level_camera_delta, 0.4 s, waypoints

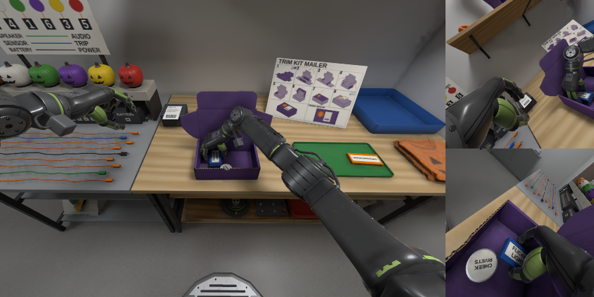R -35 548 474, 1 100 1, -100 1 -3, 45, tips 15 12 125, 24 71 126, 6 71 125, -10 43 56, -22 42 51. L -267 277 383, 19 89 42, -34 46 -82, 35, tips 15 -22 124, 24 -72 126, 6 -72 125, -10 -40 66, -21 -39 60. Base. Head 0 46. Camera 573, 0 72 69, 100 0 0

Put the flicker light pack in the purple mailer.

R501506499499500500511t500495500i500508500m500508500r500500501l501499501 L501500500499502501499t500500500i500501500m500500500r500499499l500500500 B500499500 E500500
